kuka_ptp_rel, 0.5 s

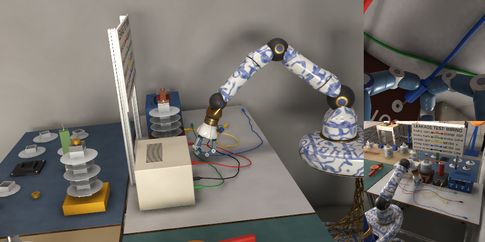R joints 7 44 22 91 -30 28 -79, 661 96 31, 37 7 -93, -33 94 -6, 7, tips 0 -14 132, 7 8 131, -6 8 130. Torso joints 468. Base. Camera 457 1716 787, 15 -93 -34, -99 -13 -9

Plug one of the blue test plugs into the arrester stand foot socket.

PTP_REL {A1 -0.80, A2 2.05, A3 -0.20, A4 -3.75, A5 -0.28, A6 1.15, A7 -0.35}
GRIP(0.0)
